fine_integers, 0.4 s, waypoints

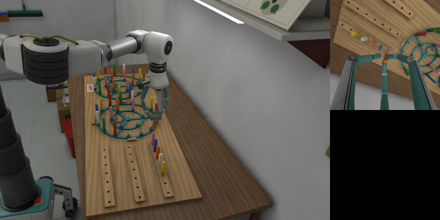R 645 -270 170, 0 -1 -100, 0 100 -1, 16, tips 0 -20 199, 10 4 198, -11 4 198. Base. Camera 436 -1111 769, 24 81 -54, 97 -24 7
64491,-27024,17028,-43,31404,-90,1554,0,-2016,19918,994,359,19834,-1104,415,19843,0,0,0

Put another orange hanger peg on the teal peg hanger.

64088,-9797,16969,-43,31412,-26,52,0,-1997,19912,327,279,19633,-492,268,19665,-11,7,0
